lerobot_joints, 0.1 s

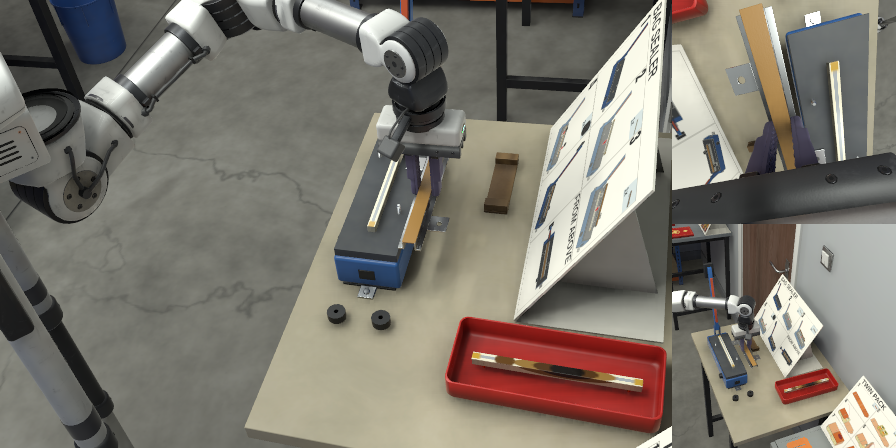R joints -21 107 84 97 73 94 58, 684 -250 124, 1 1 -100, -70 72 0, 18. Torso joints 566. Base. Camera 224 -1037 941, 27 67 -69, 86 -48 -14
{"j1.pos": -21.3, "j2.pos": 107.1, "j3.pos": 84.1, "j4.pos": 97.4, "j5.pos": 72.6, "j6.pos": 93.7, "j7.pos": 58.4, "grip.pos": 16, "t1.pos": 565.9, "forward.pos": 0.0, "left.pos": 0.0, "turn_left.pos": 0.0}

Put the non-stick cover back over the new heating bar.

{"j1.pos": -29.8, "j2.pos": 106.8, "j3.pos": 82.0, "j4.pos": 103.9, "j5.pos": 71.9, "j6.pos": 93.9, "j7.pos": 60.1, "grip.pos": 8, "t1.pos": 565.9, "forward.pos": 0.1, "left.pos": 0.2, "turn_left.pos": 0.0}
